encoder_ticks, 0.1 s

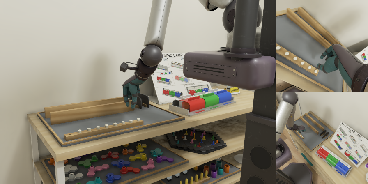R joints -14 55 24 126 44 -47 -25, 407 197 91, 0 0 -100, 100 4 0, 11, tips 16 29 125, 15 65 126, 7 44 74, -10 40 66, -22 39 60. Torso joints 771. Base. Camera -451 721 369, 82 -53 -22, -55 -84 1
1887,2670,2318,3480,2554,1513,1763,11,16,29,125,15,65,126,7,44,74,-10,40,66,-22,39,60,771,0,0,2048

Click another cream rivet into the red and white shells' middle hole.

1777,2689,2350,3394,2720,1497,1700,11,15,29,125,15,65,126,7,44,74,-10,40,66,-21,39,59,771,0,0,2048
